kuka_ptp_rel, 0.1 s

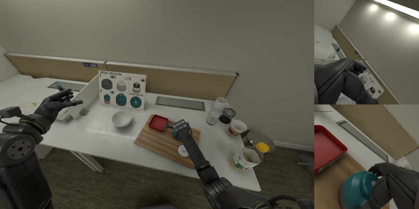R joints 13 7 -16 89 -16 -74 48, 540 -205 58, 0 0 -100, 86 -51 -1, 81, tips 13 -16 100, 17 96 100, 3 98 100, -10 100 96, -24 96 80. L joints 7 19 22 144 38 -70 86, 476 254 459, 67 -73 -11, -73 -68 4, 81, tips 13 10 103, 18 -89 104, 3 -89 105, -11 -90 102, -24 -88 86. Torso joints 795. Base. Camera 134 -9 719, 72 -8 -69, -11 -99 0

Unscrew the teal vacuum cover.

R: PTP_REL {A1 -0.08, A2 0.10, A3 -0.04, A4 0.06, A5 0.04, A6 0.26, A7 -0.07}
R: SET_thumb({thumb_x 0.1, thumb_y 2.9, thumb_z 1.5})
R: SET_index({index_x 0.0, index_y -3.2, index_z 1.1})
R: SET_middle({middle_x 0.0, middle_y -3.8, middle_z 0.2})
R: SET_ring({ring_x 0.0, ring_y -2.7, ring_z 1.0})
R: SET_little({little_x 0.0, little_y -2.8, little_z 1.9})
